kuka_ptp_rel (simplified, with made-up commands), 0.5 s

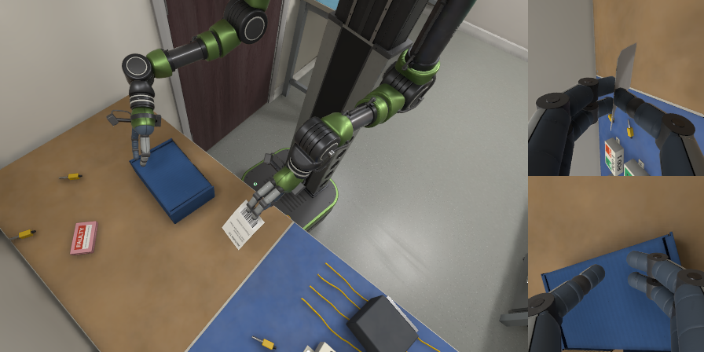R joints 5 11 75 64 -68 74, 635 -138 930, 43 26 -87, -16 -92 -36, 21, tips 0 -20 145, 12 19 147, -12 19 147. L joints -1 -18 117 1 -83 0, 497 211 989, 84 -2 -54, -54 -1 -84, 0, tips 0 4 144, 12 -7 146, -12 -6 146. Torso joints 776. Base. Camera 706 397 1620, -39 -34 -85, -76 64 10

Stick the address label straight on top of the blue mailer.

R: PTP_REL {A1 0.01, A2 -0.05, A3 0.08, A4 0.00, A5 -0.01, A6 0.01}
R: GRIP(20.9)
L: PTP_REL {A1 -19.93, A2 9.81, A3 -7.77, A4 -5.90, A5 -4.42, A6 20.44}
L: GRIP(0.5)
L: SET_thumb({thumb_x 0.0, thumb_y 1.1, thumb_z 1.0})
L: SET_index({index_x 0.0, index_y 1.1, index_z -0.2})
L: SET_middle({middle_x 0.0, middle_y 1.0, middle_z -1.6})
